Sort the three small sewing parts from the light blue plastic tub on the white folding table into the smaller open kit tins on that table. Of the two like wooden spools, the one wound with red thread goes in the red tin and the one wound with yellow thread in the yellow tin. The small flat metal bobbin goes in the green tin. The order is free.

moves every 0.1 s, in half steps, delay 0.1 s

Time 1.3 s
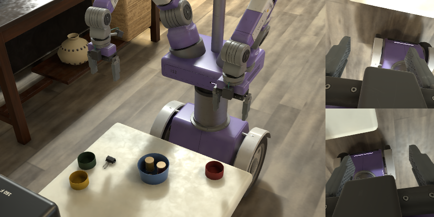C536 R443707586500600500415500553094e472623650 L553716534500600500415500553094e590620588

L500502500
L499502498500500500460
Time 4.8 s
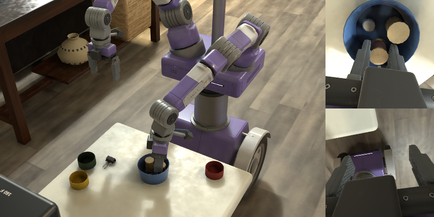C536 R443708586500600500415500553094e472623650 L491754512490599501512500599031e548674562

L500490500
L500464500
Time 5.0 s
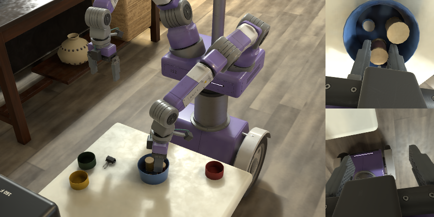C536 R443708586500600500415500553094e472623650 L491754512490599501512500599030e548674562

L500440500
L503426501
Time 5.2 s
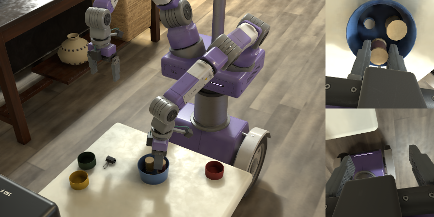C536 R443708586500600500415500553094e472623650 L491747512490599501512500599030e549670562

L520432502
L555454500
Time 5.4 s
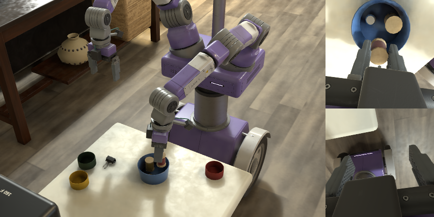C536 R443708586500600500415500553094e472623650 L492741512490599501512500599030e549667563

L586478497
L601492497
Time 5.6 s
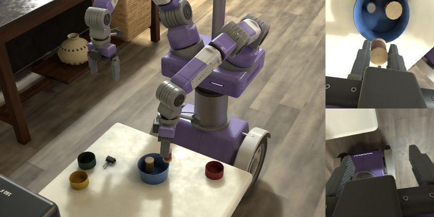C536 R443708586500600500415500553094e472623650 L499737512490599501512500599030e554661563

L601498498
L601504498
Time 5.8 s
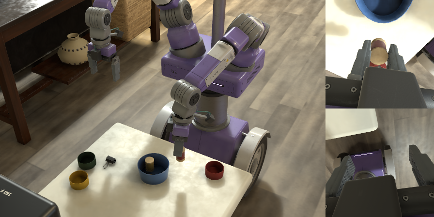C536 R443708586500600500415500553094e472623650 L511736511490599501512500599030e563654562

L599508499
L595512499
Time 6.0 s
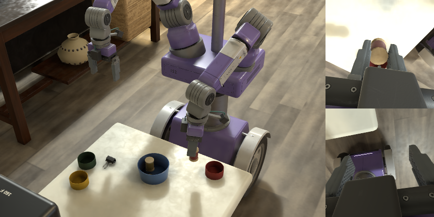C536 R443708586500600500415500553094e472623650 L522737511490599501512500599030e571650562

L584514498
L567516498
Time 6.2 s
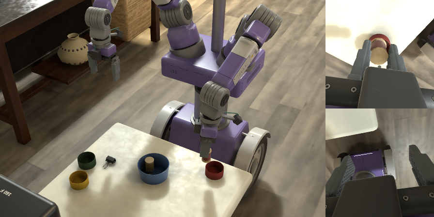C536 R443708586500600500415500553094e472623650 L532739511490599501512500599030e578647563

L546514499
L522508501
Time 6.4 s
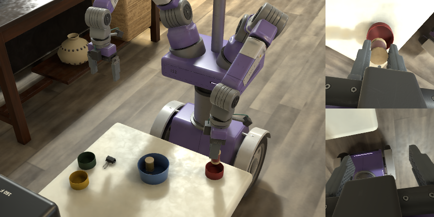C536 R443708586500600500415500553094e472623650 L540741511490599501512500599030e584646563

L504502501
hold
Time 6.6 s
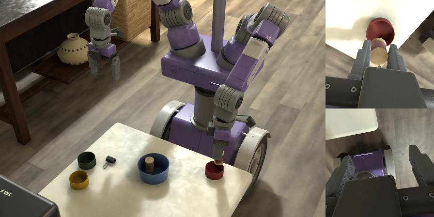C536 R443708586500600500415500553094e472623650 L540741511490599501512500599030e585646563

hold
L488518502
L479538505
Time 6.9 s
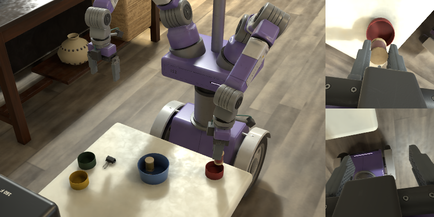C536 R443708586500600500415500553094e472623650 L540741511490599501512500599030e585646563

L484550503
L496548501
